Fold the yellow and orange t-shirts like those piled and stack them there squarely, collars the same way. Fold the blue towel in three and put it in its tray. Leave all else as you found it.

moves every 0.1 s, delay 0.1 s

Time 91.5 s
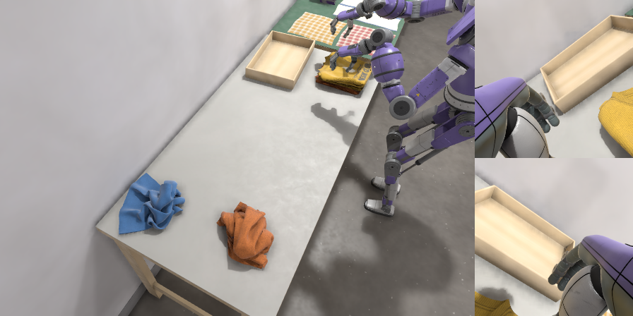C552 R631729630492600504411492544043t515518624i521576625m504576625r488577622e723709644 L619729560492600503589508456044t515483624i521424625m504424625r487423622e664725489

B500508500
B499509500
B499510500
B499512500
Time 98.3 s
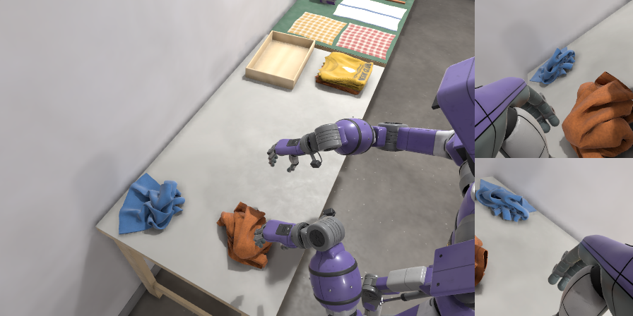C552 R538729419492600504410492544043t515518624i521576625m504576625r488577622e630709435 L527729350492600503590508456044t515483624i521424625m504424625r487423622e573724279

B499517500
B499516500
B499515500
B499513500
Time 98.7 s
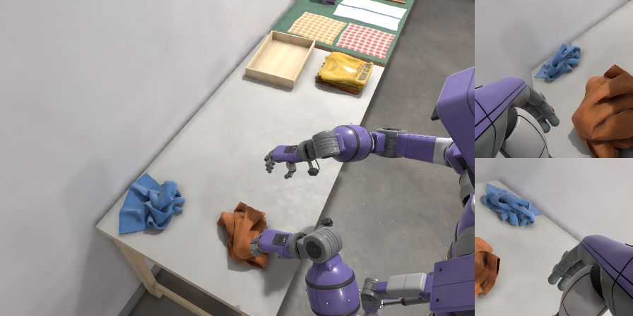C552 R536729414492600504410492544043t515518624i521576625m504576625r488577622e628709428 L524729344492600503590508456044t515483624i521424625m504424625r487423622e570724273

B500511500
B500510500
B500509500
B499507500
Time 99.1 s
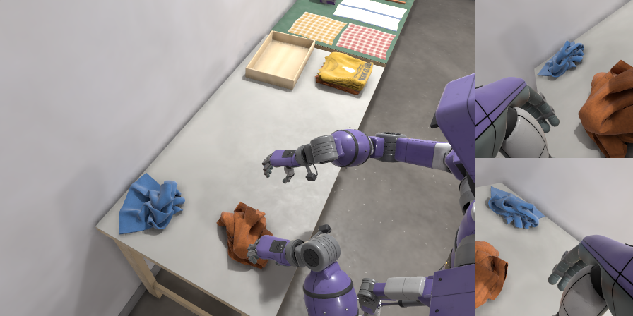C552 R534729410492600504410492544043t515518624i521576625m504576625r488577622e626709424 L522729340492600503590508456044t515483624i521424625m504424625r487423622e568724269

B500505500
B500504500
hold
hold
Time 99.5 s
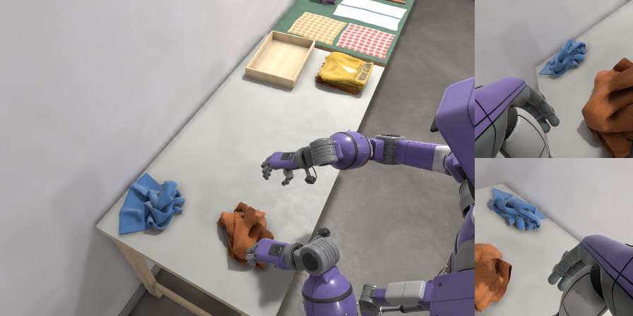C552 R533729408492600504410492544043t515518624i521576625m504576625r488577622e625709423 L522729339492600503590508456044t515483624i521424625m504424625r487423622e568724267

hold
hold
hold
R499500500t500499500i500501500m500501500 Lm500501500r500501500
R495501501500498500500t500496500i500504500m500504500r500504500 L500501502500501500500t500499500i500502500r500505500
